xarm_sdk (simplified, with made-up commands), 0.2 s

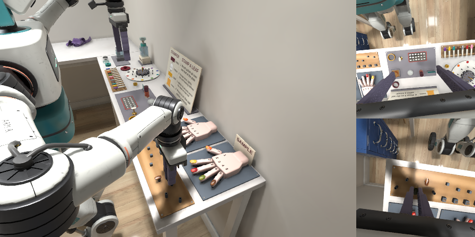R 370 -370 39, 0 0 -100, 5 100 0, 13. L 403 179 269, 0 0 -100, 0 100 0, 128. Base. Camera 214 -725 556, 37 72 -59, 89 -46 0
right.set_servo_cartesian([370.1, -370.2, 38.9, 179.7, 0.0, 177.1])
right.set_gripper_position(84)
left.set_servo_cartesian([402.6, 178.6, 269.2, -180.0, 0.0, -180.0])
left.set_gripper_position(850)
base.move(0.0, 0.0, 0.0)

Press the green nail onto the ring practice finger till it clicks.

right.set_servo_cartesian([378.2, -356.8, 59.9, 179.7, 0.0, 178.6])
right.set_gripper_position(2)
